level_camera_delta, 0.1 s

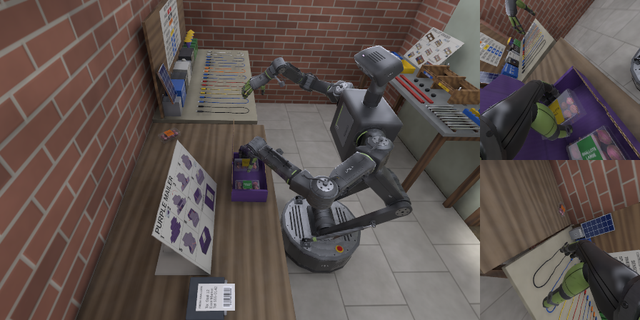R 110 732 1341, -16 93 35, -92 -1 -39, 96, tips 15 -12 123, 21 105 124, 4 107 125, -13 107 122, -28 104 102. L 73 824 855, -16 99 0, 1 0 -100, 55, tips 15 -9 124, 21 -79 125, 4 -79 125, -12 -79 121, -27 -77 109. Base. Camera 905, 3 68 73, 100 -4 0

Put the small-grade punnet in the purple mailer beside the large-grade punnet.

R500500500t500500499i500500500m500500500r500500500l500500500 L501534501500500500485t499481498i500510499m500506499r500504499l500501500
